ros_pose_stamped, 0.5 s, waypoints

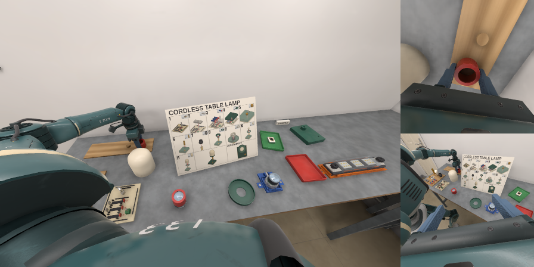R 288 -244 396, 28 84 -47, 96 -29 6, 110. L 432 537 31, 0 0 -100, 81 59 0, 51. Base. Head 24 42. Camera 106 34 556, 68 30 -67, 41 -91 0
right_pose: {position: {x: 0.2877, y: -0.2437, z: 0.3955}, orientation: {x: -0.680, y: -0.523, z: -0.427, w: 0.286}}
right_gripper: {position: 0.1100}
left_pose: {position: {x: 0.4321, y: 0.5365, z: 0.0312}, orientation: {x: 0.453, y: 0.891, z: 0.000, w: 0.003}}
left_gripper: {position: 0.0508}
base: {forward: 0.0000, left: 0.0000, turn_left: 0.000}
head: {pan: 0.419, tilt: 0.733}

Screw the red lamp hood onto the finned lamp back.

right_pose: {position: {x: 0.2875, y: -0.2436, z: 0.3954}, orientation: {x: -0.680, y: -0.523, z: -0.427, w: 0.286}}
left_pose: {position: {x: 0.4404, y: 0.5375, z: 0.1069}, orientation: {x: 0.453, y: 0.891, z: 0.030, w: 0.016}}
left_gripper: {position: 0.0459}
base: {forward: -0.0001, left: 0.0001, turn_left: 0.000}
